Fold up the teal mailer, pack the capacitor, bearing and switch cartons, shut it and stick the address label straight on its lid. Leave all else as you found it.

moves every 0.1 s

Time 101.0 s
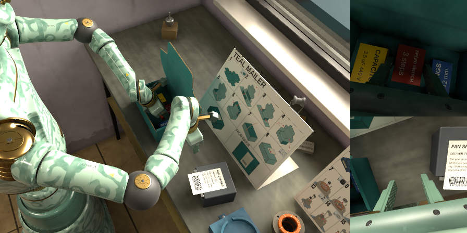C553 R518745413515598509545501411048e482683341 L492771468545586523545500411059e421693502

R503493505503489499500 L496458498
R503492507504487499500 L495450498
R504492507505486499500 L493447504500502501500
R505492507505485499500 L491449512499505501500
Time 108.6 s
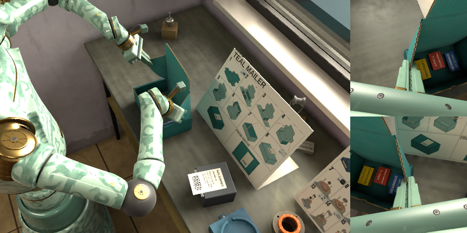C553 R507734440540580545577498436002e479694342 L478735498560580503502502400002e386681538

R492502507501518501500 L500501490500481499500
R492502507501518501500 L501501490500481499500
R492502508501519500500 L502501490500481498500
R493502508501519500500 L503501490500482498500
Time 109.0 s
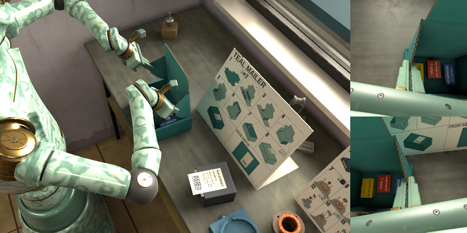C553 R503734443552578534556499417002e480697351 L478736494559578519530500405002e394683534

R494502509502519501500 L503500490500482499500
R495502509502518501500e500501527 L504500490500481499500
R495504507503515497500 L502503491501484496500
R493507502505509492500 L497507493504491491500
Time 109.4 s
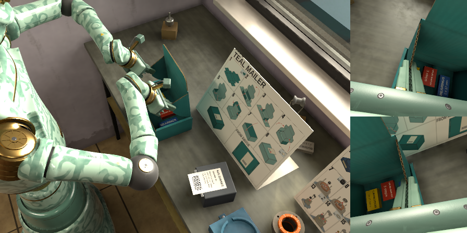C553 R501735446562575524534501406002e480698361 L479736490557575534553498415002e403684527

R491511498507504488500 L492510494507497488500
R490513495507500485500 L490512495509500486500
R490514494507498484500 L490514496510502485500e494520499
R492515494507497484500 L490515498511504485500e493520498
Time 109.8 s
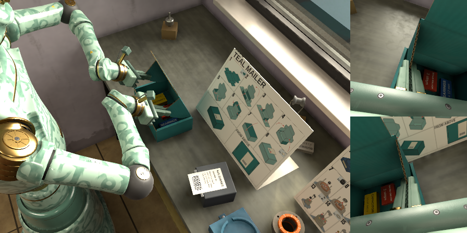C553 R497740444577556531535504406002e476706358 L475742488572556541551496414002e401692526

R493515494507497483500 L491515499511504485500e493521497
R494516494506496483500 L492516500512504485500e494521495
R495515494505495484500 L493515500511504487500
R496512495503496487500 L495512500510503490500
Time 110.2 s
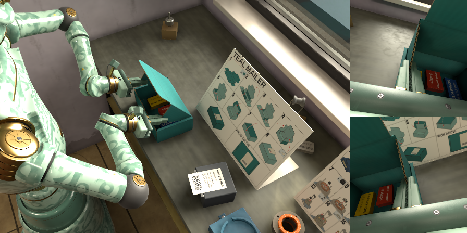C553 R495747441586533540542501409002e473712354 L472748487585533542545498411002e398701525

R497507497502497491500e498503499 L497508500507502493500
R498503499
R499500500500499500514
L500500501
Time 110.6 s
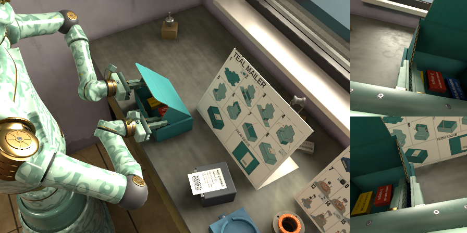C553 R494748441587528542543500410016e472713354 L471749487587528542543499410002e397703524

hold
R501500500
hold
hold
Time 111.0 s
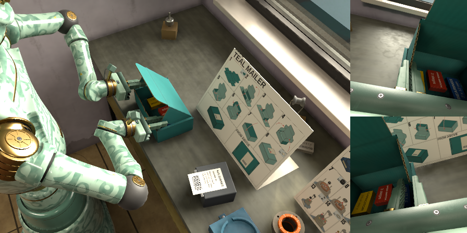C553 R494748441586528542544500410016e472713353 L471749487587528542543499410002e397703524

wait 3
R501500500
hold
R501500500
hold
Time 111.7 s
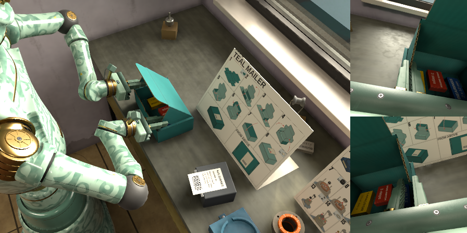C553 R494748441586528542544500410016e472712354 L471749487587528542544500410002e397703524

hold
R492497496
R485494492
R482492486499500500500
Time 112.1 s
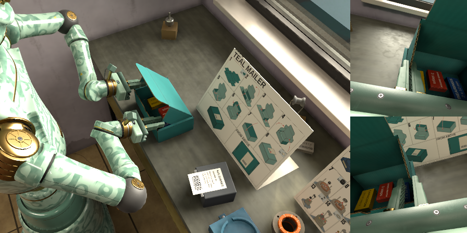C553 R490747439586528542544500410016e472714352 L471749487587528542544500410002e397703524

R487491480497499499500e499498484
R508494474493498499500e508481476
R531496471490496499500e514465470
R540495475487495501500e515457471
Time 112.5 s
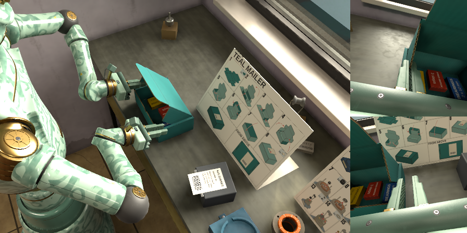C553 R496744428585532542547489413016e474707342 L471749487587528542544500410002e397703524

R537493482485493502506e513457478
R529490493484492503500e512459488
R522488500484491504503
R517487505484491506500
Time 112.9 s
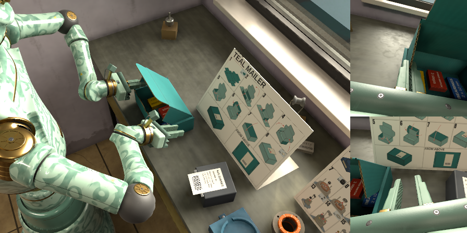C553 R508740425578546543558473423025e479690336 L471749487587528542544500410002e397703524

R515487507484491506504
R514487508484491506500
R514487508484491505504
R514486507484491505500
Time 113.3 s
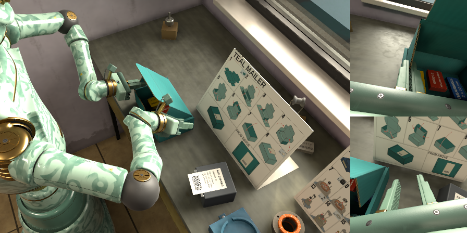C553 R514735429568562540570462440033e482677339 L471749487587527542544500410002e397703524

R514486507484491506504
R514486507484491506500
R513486507484491506504
R509486508485490506500
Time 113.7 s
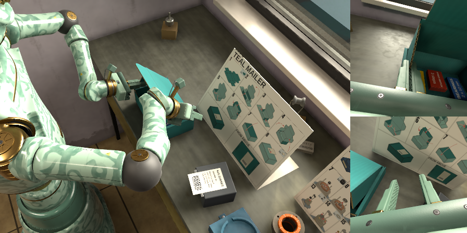C553 R520728432557576532580457459041e483665345 L471749487587527542544500410002e397703524

R504486511486489506504
R497487514487488507500
R490488518488487508504
R483488521489487508500
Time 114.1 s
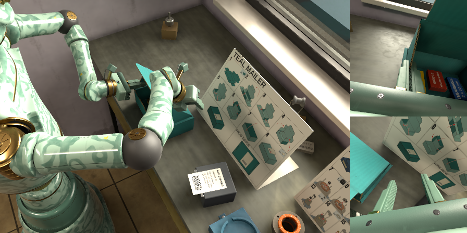C553 R518723439544586526590460482049e483657354 L471749487587527542544500410002e397703524

R478489523490487509504
R476489524490486509500
R476489524491486509505
R476488523491486509500e495491531 Le500500500
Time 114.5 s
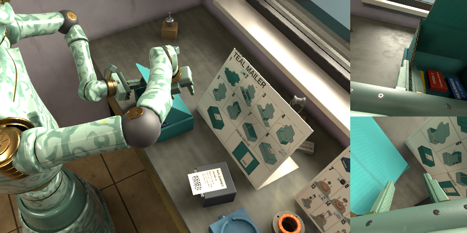C553 R508718449527594520596471506058e483654366 L471749487587527542544500410002e397703524

R476488523491486509504
R476488523491486509500
R476489522491487509505
R477488522491487509500
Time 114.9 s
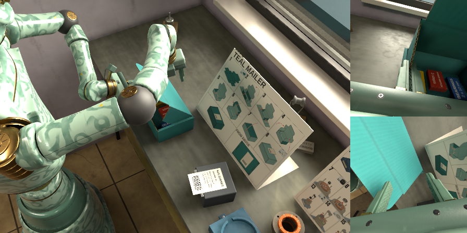C553 R498713458511599510595487528067e479652380 L471749487587528542544500410002e397703524

R478488522491486509507
R481490519492488508500
R485492515494491506500
R491495508
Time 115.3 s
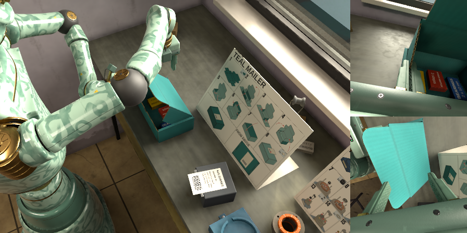C553 R491710466499600501590500544074e474652395 L471749487587528542544500410002e397703524

hold
R500500499500500500500
hold
hold
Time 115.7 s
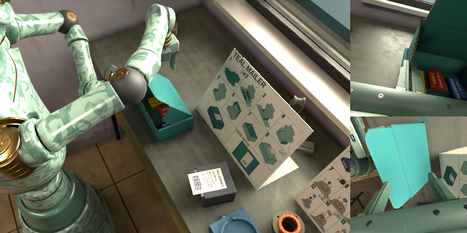C553 R491710466499600500590501544074e473653396 L471749487587528542544500410002e397703524

R500505500
R499512499
R499518498
R498521498
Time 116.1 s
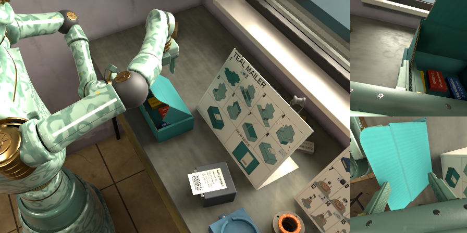C553 R490715466499600500590501544074e474655395 L471749487587528542544500410002e397703524

R494521496
R490520495
R490521494
R492523496e503508498
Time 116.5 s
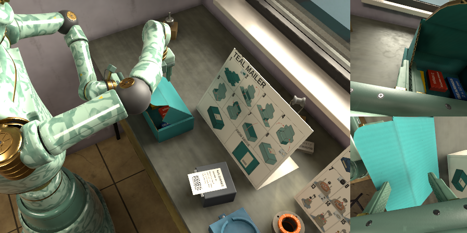C553 R487724464499600500590501544074e476659393 L471749487587527542544500410002e397703524

R497525498e502510499
R501525500500500498500e501513501
R503524501502500496500e502511500
R504520502504500493482
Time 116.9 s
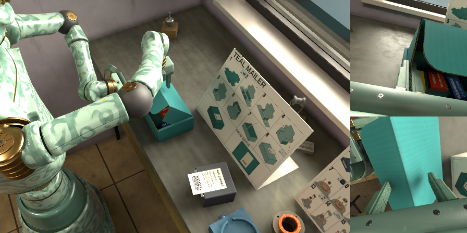C553 R487733464502600502590498544074e476663393 L471749487587527542544500410002e397703524

R503514501505500490500
R505506502506500488487
R505504502506500487500
R505503502506500487490
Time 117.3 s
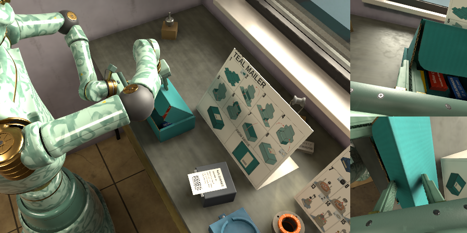C553 R489736465519598510588479543043e477662391 L471749487586528542544500410002e397704524

R506502502506500487500
R505502502506500488490
R506501502505501489485
R504501502504501492500
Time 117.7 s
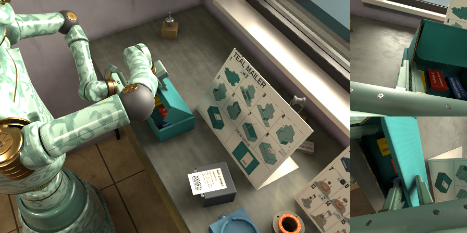C553 R491736466535592517583461541027e478660389 L471749487586528542544500410002e397703524

R502502501502500496500
hold
R501501500
hold
L499499499500500500512
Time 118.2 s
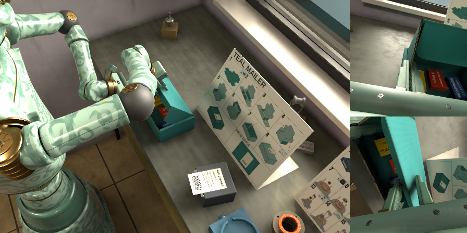C553 R491736466537591518582459541026e478660389 L471749487586528542544500410002e397703524

hold
hold
hold
L499500500
L491497496
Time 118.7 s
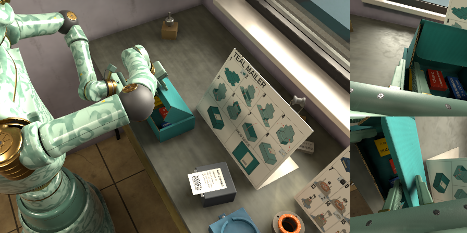C553 R491736466536591518582459541027e478660389 L471749487586528542544500410014e397704524

L482494491e493506501
L477493489e491508500
R501502500501501499500 L477494493501500500505e489508502
R498504499502501496500 L479497511e483499512
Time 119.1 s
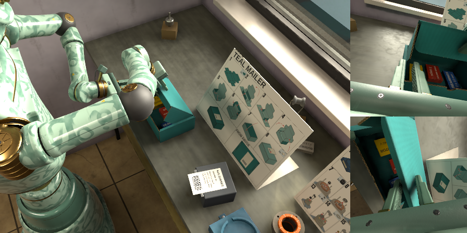C553 R491736466537591519582459540027e478660389 L462746484586528542544500410020e393706525

R496508497504500492500 L481501532500500500507e471491523
R494511496506500488500 L482503543
R493514495507501485500 L483503541500500500503
R493515495507501484500 L489501525
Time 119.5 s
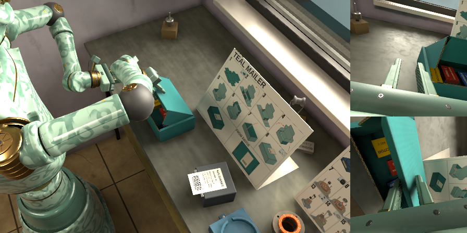C553 R489740465551582526573443536027e478660390 L454747499586528542544500410030e380701535

R493516496508500484500 L496500509
R494516496508500485500
R494516496507500487503
R494512497501500498500e498507505
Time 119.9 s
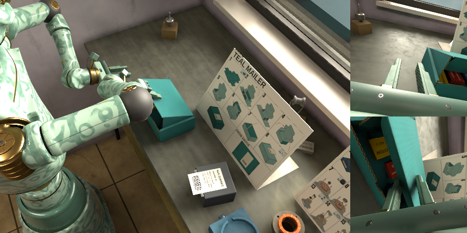C553 R486746463568565534559424529032e476667394 L453747501586528542544501410030e378699536

R494507497495500510506e500494499
R494503497492500516500
R495503497492500517504
R495501497492500517500
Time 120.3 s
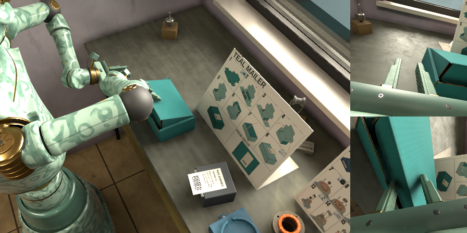C553 R483749462554579527571439535044e477664392 L453747501586528542544501410030e379699536

R495500497492500516518
R490503496493500515500
R486506494494500514515
R487511494494500512500
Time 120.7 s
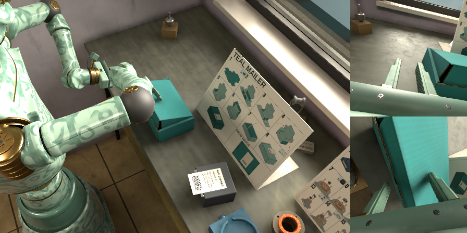C553 R480750461535592518582460541079e478664390 L453747501586528542544501410030e379699536

R491513495495500509500
R493513496496500507500
R495512497497500506503
R497511498498501504500
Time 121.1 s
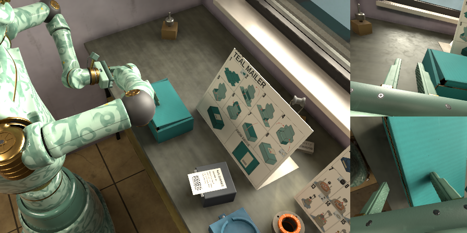C553 R477755459525596513586472543082e478667391 L453747501586528542544501410030e379699536

R499510499499501503500
R499509499499500502500
R499507499
R499504500499500501500
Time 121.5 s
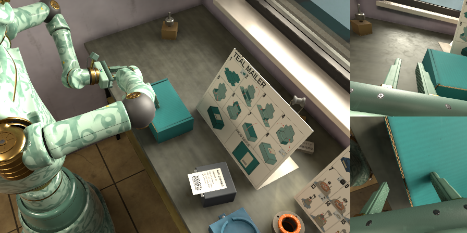C553 R477758459523597512587475543082e478670391 L453747501586528542544501410030e379699536

hold
hold
hold
hold
R500490499 L501500504498500504500
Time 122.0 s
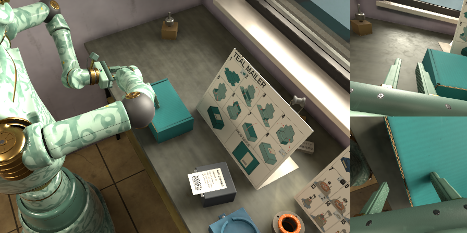C553 R477758459523597511587475543082e478670391 L453747501586528542544501410030e379699536

R500476497500500501500 L501500508496500508500
R505466489501501498500 L501499512494500512500e498475509
R509466476502502495496 L500499514492499515500
R515478462503503492500 L500499515492499517500
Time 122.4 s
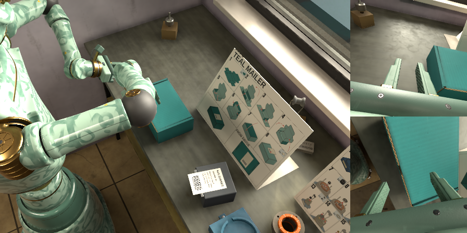C553 R478746454526596513587471541078e480661385 L454747506580545540544500410030e377690540

R519492452503504489493 L500499514492500517500
R521499448504505487500 L500499514492500517500
R521499448504505487493 L500498514492500517500e497472505
R520499447504504488500e505507449 L499498514492500517500e499472503
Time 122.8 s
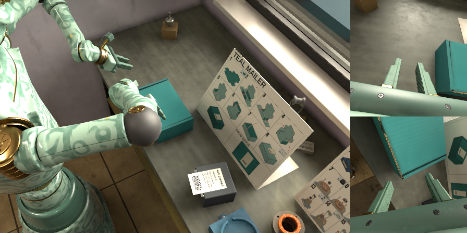C553 R487744433543589516583454533064e483657367 L454747512566567533543501410030e374679543

R520498447504504488492e503520440 L499498514492499517500
R520498448504505487500e498530437 L499498513492499517500
R520498448504505487493e491531436 L498497513491500517500
R520498447504505487500e484527434 L498497514491500516500
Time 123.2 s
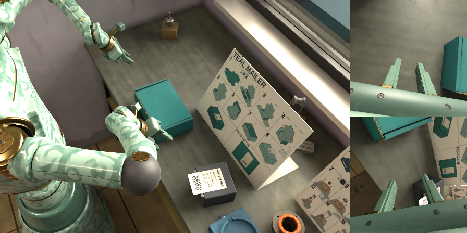C553 R495743411559579518575438525049e482667340 L454746517548585524543501410030e374669543

R520499447504504487493e476525434 L498498514492499517500
R520498448504504487500e468525437 L498497513492500517500
R520498448504505487488e465516443 L498496512492500516500
R516498455504504489500e467509456 L497497510493500514500
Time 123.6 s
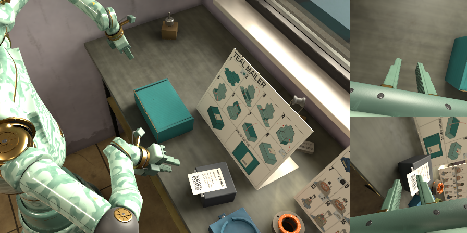C553 R504743388573565518563424516030e470676313 L453745523526596513543500410030e377664542

R512498466503503492500e472506467 L498497508495500511500
R507499481501502495500 L499499504497500507500
R503499493
hold
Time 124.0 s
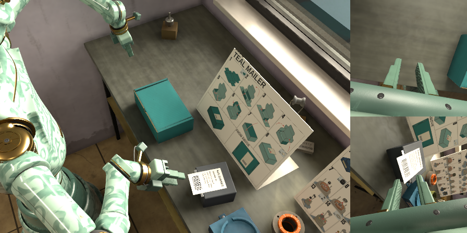C553 R507742379579559518558419513030e462678304 L453745525515598508543500410030e380663541

hold
L499500500
hold
L499500500
hold
L499500500
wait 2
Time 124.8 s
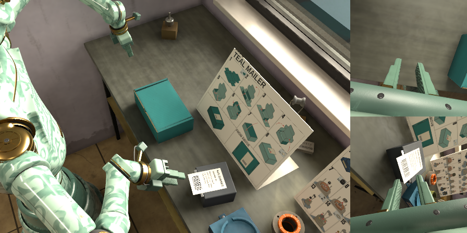C553 R507742379579559518558419513030e462678304 L453745525516598508543500410030e380663541

R502505500501500495500
R504511500503500490500
R505516500504500486500
R506519500504501483497
